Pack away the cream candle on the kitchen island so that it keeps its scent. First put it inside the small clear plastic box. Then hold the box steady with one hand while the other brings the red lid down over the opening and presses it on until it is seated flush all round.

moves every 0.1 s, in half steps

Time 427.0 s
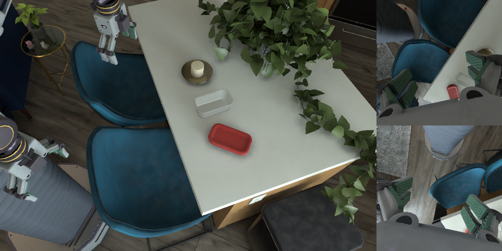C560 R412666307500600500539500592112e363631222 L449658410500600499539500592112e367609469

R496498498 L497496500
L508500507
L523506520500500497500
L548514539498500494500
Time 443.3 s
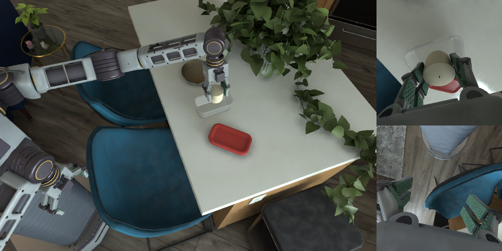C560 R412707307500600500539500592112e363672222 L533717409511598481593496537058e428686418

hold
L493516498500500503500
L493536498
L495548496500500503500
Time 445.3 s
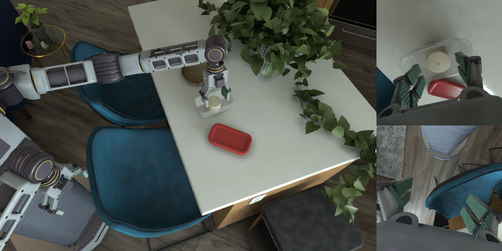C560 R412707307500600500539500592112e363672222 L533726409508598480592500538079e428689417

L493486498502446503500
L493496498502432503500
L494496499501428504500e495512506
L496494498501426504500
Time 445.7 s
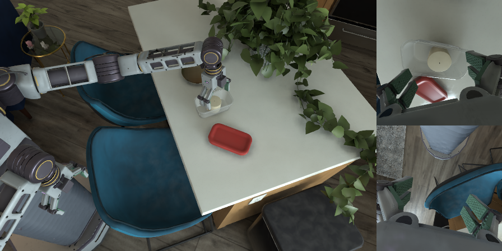C560 R412707307500600500539500592112e363672222 L532724409514598488559501580112e427693421

L494492499501426504500
L493494498501426504500
L493494498501422504500
L493494498501420504500
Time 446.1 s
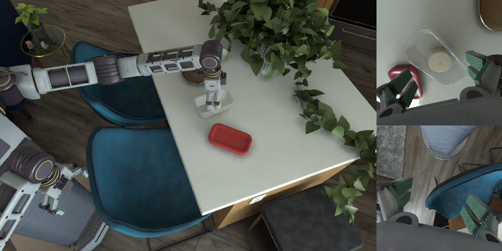C560 R412707307500600500539500592112e363672222 L532723409514599498505502600112e427695420

L493494498502420506500
L495494496502426506500
L495494496501456502500
L494494499500486500500
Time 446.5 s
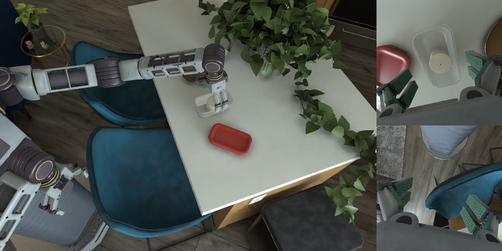C560 R412707307500600500539500592112e363672222 L532723408511599504463500593112e428693416

L494496502500498500500
hold
hold
L497518500
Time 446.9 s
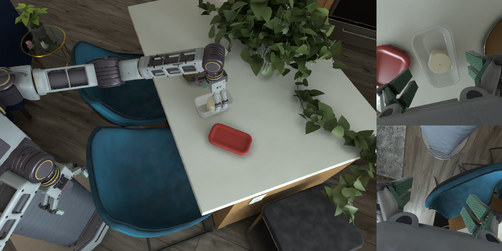C560 R412707307500600500539500592112e363672222 L532723408511599504463500593112e428693416

L498540501
L497546502502498499500e496516505
L496538501
L494520499
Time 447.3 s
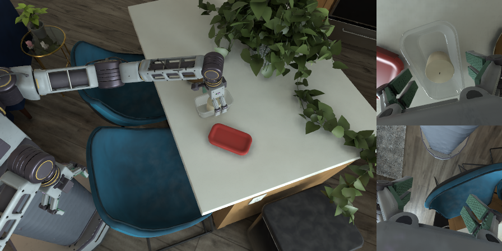C560 R412707307500600500539500592112e363672222 L532733409511599505462499592112e427697418

hold
hold
L496494498500500500464
hold
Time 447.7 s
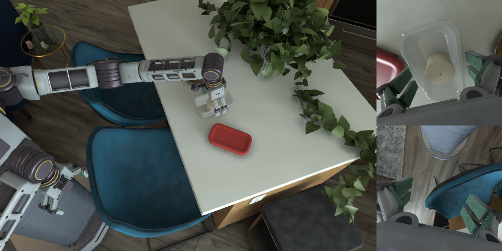C560 R412707307500600500539500592112e363672222 L532733409511599505462500593108e427698418

hold
hold
hold
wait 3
R512500516505518504500e505480513 L494474499
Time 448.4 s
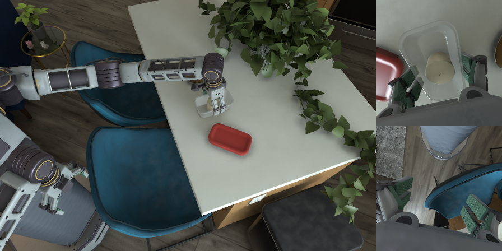C560 R412707307500600500539500592112e363672222 L532733409511599505462499592089e427698418

R530502532512536506500e513480523 L491452495499502498500
R542502544516550508500e523494536 L476444478
R545506548517556509500 L455452459500504500500
R543506545517552509500 L439472444
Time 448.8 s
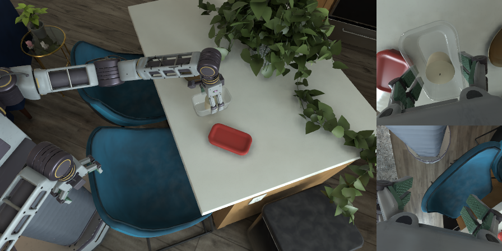C560 R420708314495599509564496577112e367670228 L529725406512599504463500593089e426698421

R539502540516546508500 L434486435500502503500
R538504542516548508500 L428494427500502503500
R543508545517552509500 L422494419e484514525
R548510549517556509500e520526532 L419498419498502501500e484494535
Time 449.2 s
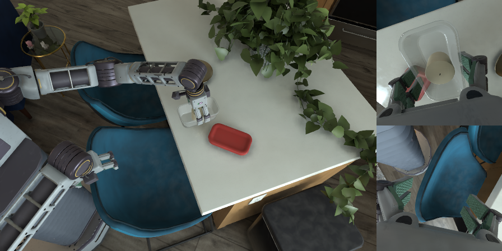C560 R430710325494597524590495543112e371672234 L513723389512599505465500594089e422705427

R549512550517560509500e520534532 L425504427498504501500e489486531
R547516550521558507500 L443516446e492490522
R548520549524556502500 L467534470e494496515
R551520549526556495500 L487542487e496504505
